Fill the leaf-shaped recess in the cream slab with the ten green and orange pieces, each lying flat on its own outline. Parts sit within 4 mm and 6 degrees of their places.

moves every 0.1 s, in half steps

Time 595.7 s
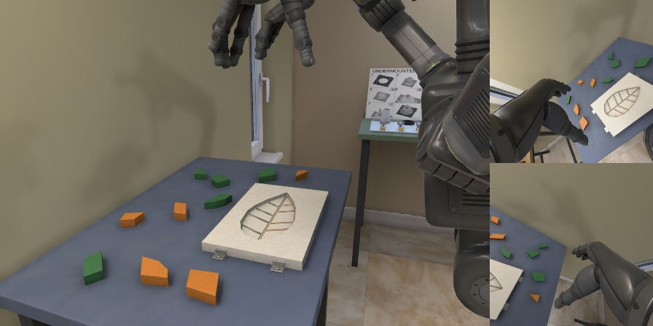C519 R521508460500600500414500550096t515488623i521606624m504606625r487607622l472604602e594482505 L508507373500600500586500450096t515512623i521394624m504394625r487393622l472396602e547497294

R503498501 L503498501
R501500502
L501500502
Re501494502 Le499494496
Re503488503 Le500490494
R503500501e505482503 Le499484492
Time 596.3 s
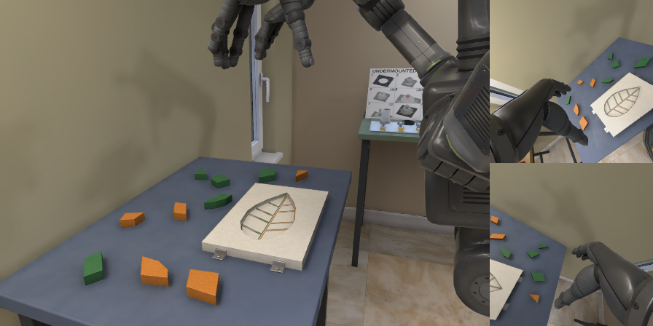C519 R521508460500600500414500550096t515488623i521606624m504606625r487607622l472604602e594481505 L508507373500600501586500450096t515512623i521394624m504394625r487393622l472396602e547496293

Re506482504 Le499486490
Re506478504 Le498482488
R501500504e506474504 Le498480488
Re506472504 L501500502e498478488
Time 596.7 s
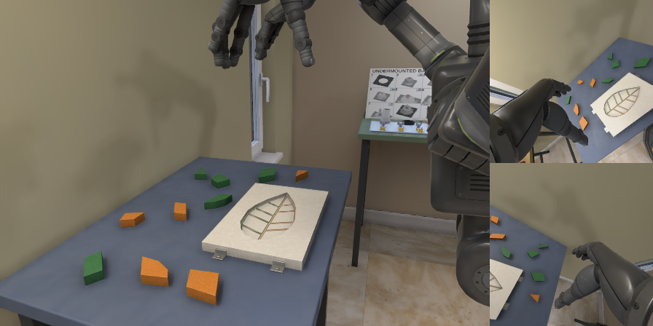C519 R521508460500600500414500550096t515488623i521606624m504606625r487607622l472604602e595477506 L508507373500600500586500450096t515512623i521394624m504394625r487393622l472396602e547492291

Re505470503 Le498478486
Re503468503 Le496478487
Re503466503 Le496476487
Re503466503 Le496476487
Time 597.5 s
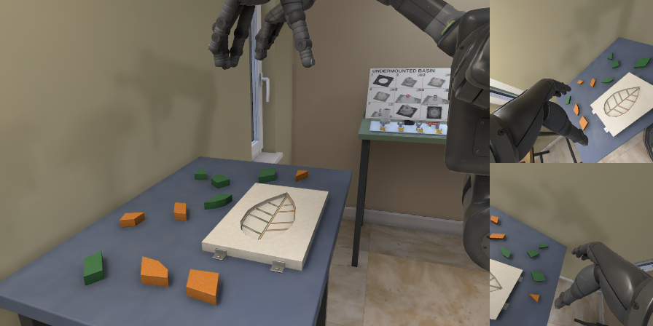C519 R521508460500600500414500550096t515488623i521606624m504606625r487607622l472604602e596464507 L508507373500600500586500450096t515512623i521394624m504394625r487393622l472396602e546483287

Re499468503 Le491484492
R503498501e497468503 Le491486492
Re497468503 Le489490493
Re494468502 Le487494494
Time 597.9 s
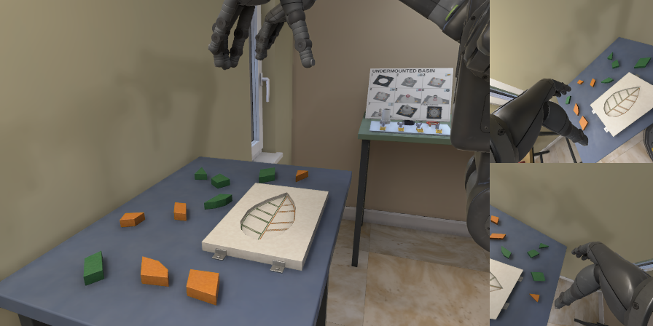C519 R522508460500600500414500550096t515488623i521606624m504606625r487607622l472604602e596458508 L508507373500600501586500450096t515512623i521394624m504394625r487393622l472396602e544480286

R501498502e494472502 L503498501e488498495
Re494478502 Le489502497
R501498502e496482501 Le489504499
Re496484499 Le492504501
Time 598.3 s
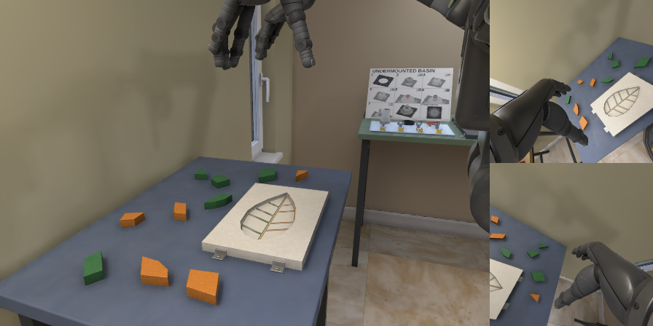C519 R522508460500600500414500550096t515488623i521606624m504606625r487607622l472604602e595454508 L508507372500600500586500450096t515512623i521394624m504394625r487393622l472396602e542480285

hold
R503496501e497492499 L503496501e494504502
Re498496501 Le496504501
hold
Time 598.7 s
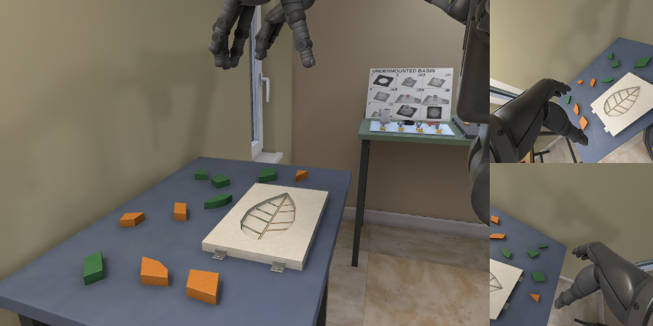C519 R522508460500600500414500550096t515488623i521606624m504606625r487607622l472604602e595452508 L508507372500600500586500450096t515512623i521394624m504394625r487393622l472396602e541481285

hold
hold
L501496504
hold
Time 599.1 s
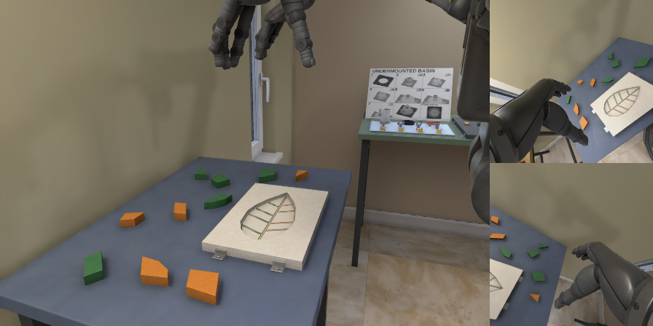C519 R522508460500600500414500550096t515488623i521606624m504606625r487607622l472604602e595452508 L508507372500600500586500450096t515512623i521394624m504394625r487393622l472396602e541480285

hold
Li499500500m500510500r500504501
Li497500500m500534493r500524499l501512505
Li495500500m501555471r501558481l505543504
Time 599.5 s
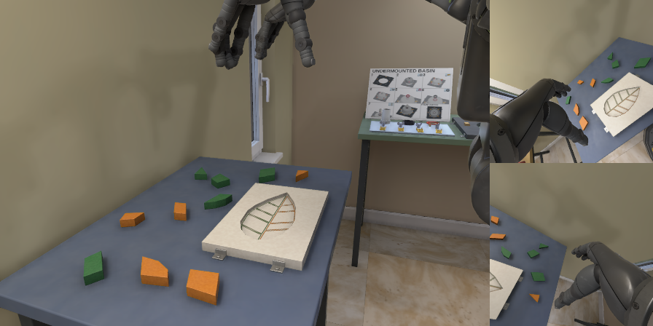C519 R522508460500600500414500550096t515488623i521606624m504606625r487607622l472604602e595452508 L508507373500600500586500450096t515512623i520394624m504406625r487400622l472398603e541480285

Li495500500m502550457r502560455l507563481
Lm502528461r502540450l505551457
Lr502512466l503524457
Lm501502492
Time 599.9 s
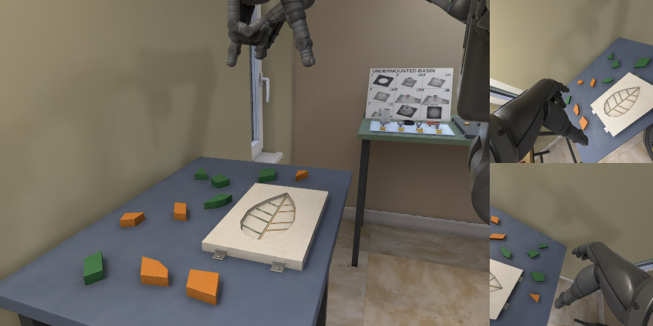C519 R522508460500600500414500550096t515488623i521606624m504606625r487607622l472604602e595452508 L508507373500600500586500450072t515512623i515395624m506455582r489460576l478462577e541480285

Lm500501494l501499491
Li500502501r500499495
R507502508 L489504499500498500500t500494502i500512502m500500497l500499497
R516504516500502500500 L470516497500494500500t500489501i500517501
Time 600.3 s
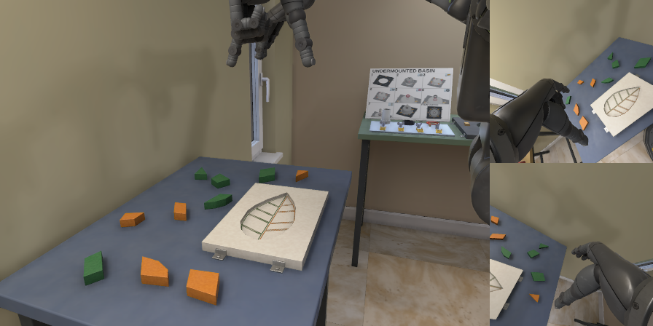C519 R522508460500600500414500550096t515488623i521606624m504606625r487607622l472604602e595452509 L508507372500600500586500450069t515511623i515398625m506457574r490460567l479461561e541480285

R531508530 L449534493500488500500t500489501r500500499
R546508544500504500500 L439548488501484502500t500488500i500508500e475572512
R563510560500504500500e567510546 L440564483499482503500t500490500e470624518
R575514570500506500500 L448580477499482503500t500495500i500508500e482654523
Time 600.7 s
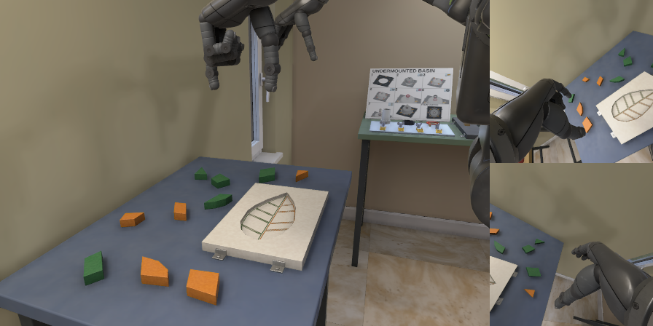C519 R529510468500600500415500552096t515488623i521606624m504606625r487607622l472604602e603455515 L497516370500600501591500457047t515497625i515413626m506457574r490459566l479461560e537493287

R581510575 L459586471499480503500t500486501i501518499m500500497r500500498l500500498e505644522
R586520578500506500500 L471594469501478502500t500499500i500500499m499500500r500501500l501500500e530626514
R586518579 L482594470499478503500t500499500i500494500m500500501r500500501
R588524579499506498500 L488600470499480503500r500500501l500500501
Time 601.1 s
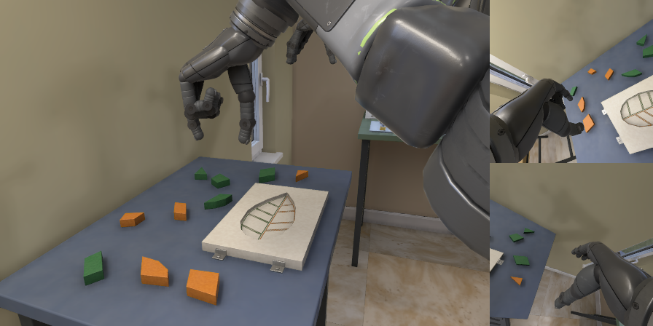C519 R544513482499600500416499555096t515488623i521606624m504606625r487607622l472604602e622459525 L491533365500600501595501470038t515491625i515418625m506457574r490460566l479461559e540518290

R584528580 L493602471499480503500
R581528581499506498500 L497604472499480503500e566582508
R574528588500506500500 L491604471499480503500e562570510
R568528594 L479604473498480501500
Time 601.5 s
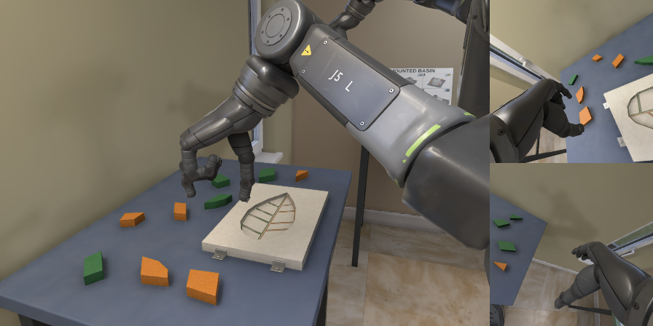C519 R558518495500600500418500557096t515488623i521606624m504606625r487607622l472604602e644470530 L489550360499600501598502481041t515492625i515415625m506457575r490460566l478461560e552533291

R567528596500504500500 L469602474498480501500
R570528595502504499500 L468594479499480503500
R579528590502506499500 L474580483501482502500
R588528583502506499500 L481564487501486502500
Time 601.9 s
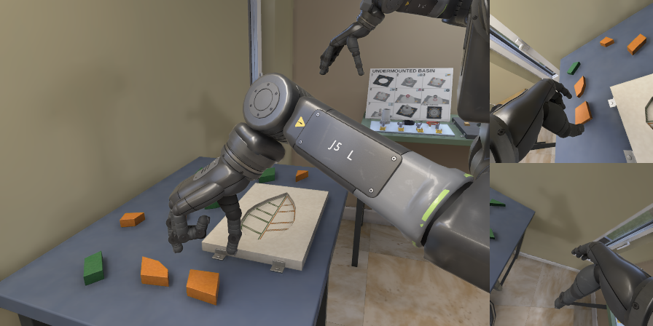C519 R571523512500600500420500559096t515488623i521606624m504606625r487607622l472604602e667484528 L484569355498600500600502494041t515492625i515415625m506457575r490460566l478461560e558540294

R595528575500506500500 L487540492500490500500
R596528564 L495518497
R589530555499504498500e587572437
R576534547499506498500e573562441
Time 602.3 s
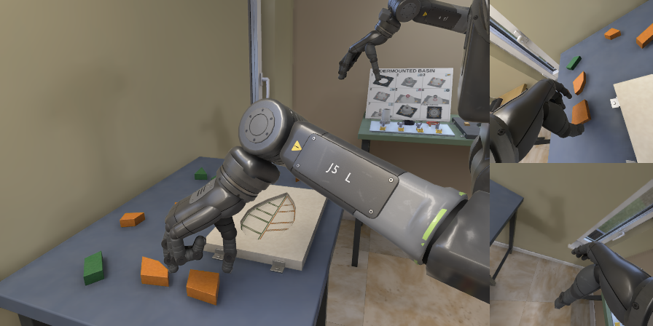C519 R591529527500600500422500562096t515488623i521606624m504606625r487607622l472604602e687498517 L482576354498600500600502499041t515492625i515415625m506457575r490460566l478461560e559542295

R556532539e552546452 L498500501
R539532531502504499500e534530462
R521518520502502499500e518518477
Re508504491
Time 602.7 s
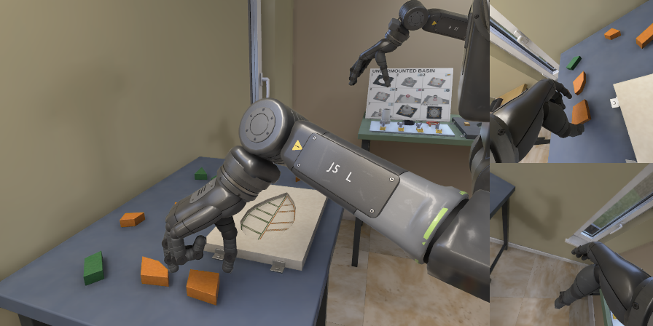C519 R600535533500600500423500564096t515488623i521606624m504606625r487607622l472604602e695505509 L482576354498600500600502499041t515492625i515415625m506457575r490460566l478461560e559542295

hold
hold
hold
hold
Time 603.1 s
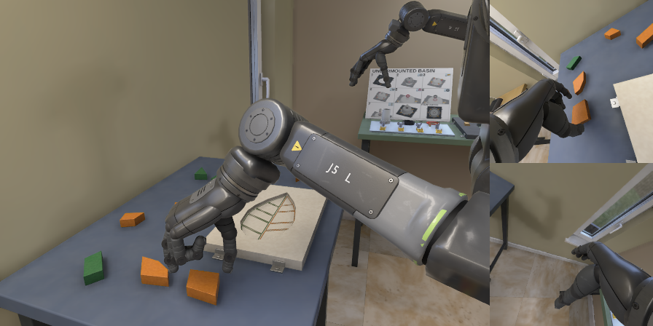C519 R600535533500600500424500564096t515488623i521606624m504606625r487607622l472604602e695505509 L482576354498600500600502499041t515492625i515415625m506457575r490460566l478461560e559543295

hold
R496500501 L496500501
R494498502
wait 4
L498502501
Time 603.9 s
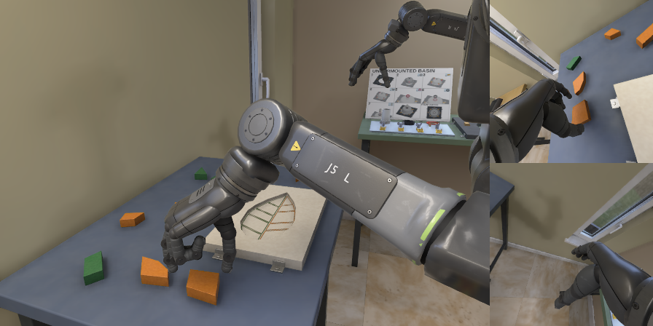C519 R600535533500600500424500564096t515488623i521606624m504606625r487607622l472604602e695505510 L482576354498600500600502499041t515492625i515415625m506457575r490460566l478461560e559543295

L498506501
L499508498
L499510498500498500500
L499510496
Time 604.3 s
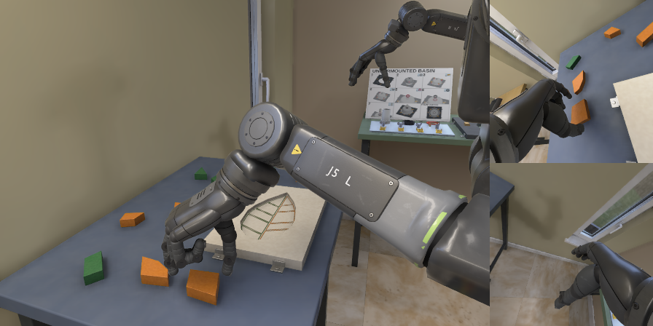C519 R600535533500600500424500564096t515488623i521606624m504606625r487607622l472604602e695505510 L482577354498600500600502500041t515492625i515415625m506457575r490460566l478461560e560543295

L497510499
L497510499
L498510501
L498512501
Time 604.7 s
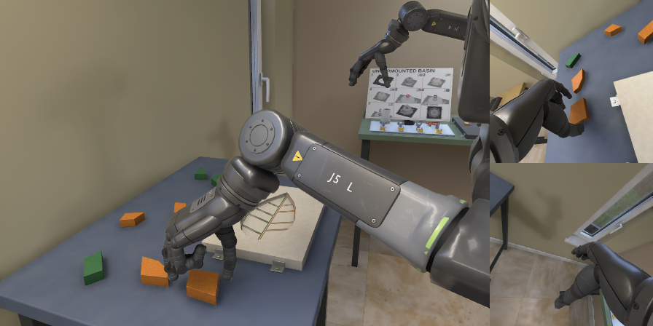C519 R600535533500600500424500564096t515488623i521606624m504606625r487607622l472604602e695505510 L482579353498600500600502500041t515492625i515415625m506457575r490460566l478461560e561544296

L498512501
L498512501
L498512501
L498512501
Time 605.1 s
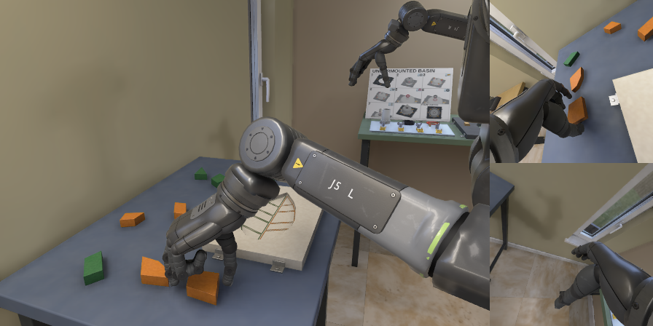C519 R600535533500600500424500564096t515488623i521606624m504606625r487607622l472604602e695505510 L482581353498600500600502500041t515492625i515415625m506457575r490460566l478461560e561545296

L498510501
L498508501
L498508501
L498508501
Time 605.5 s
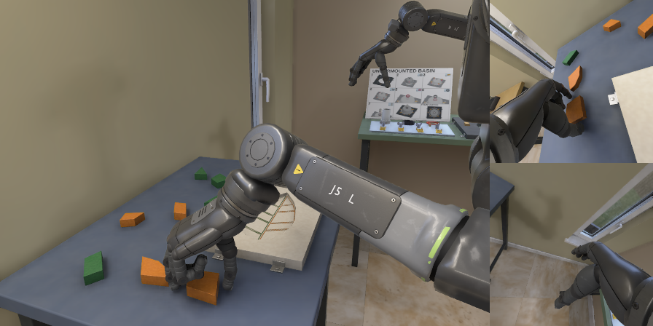C519 R600535533500600500424500564096t515488623i521606624m504606625r487607622l472604602e695505510 L482583353498600500600502500041t515492625i515415625m506457575r490460566l478461560e562545296

L498506501
L498500501
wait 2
Lt500501499
hold
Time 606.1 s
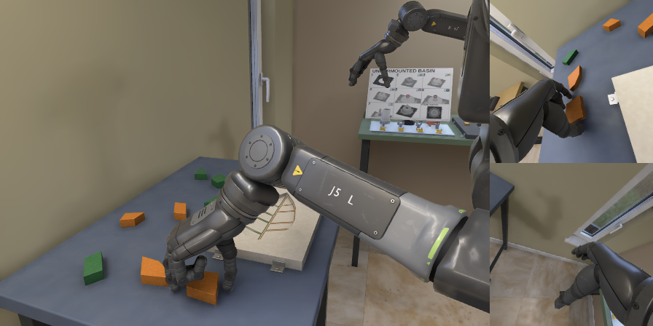C519 R600535533500600500424500564096t515488623i521606624m504606625r487607622l472604602e695505510 L482583353498600500600502500041t515492625i515415625m506457575r490460566l478461560e562545296

hold
L500496500t500497500i500504500
L499492498501502502500t500494500i500505500
L497490499i500505500
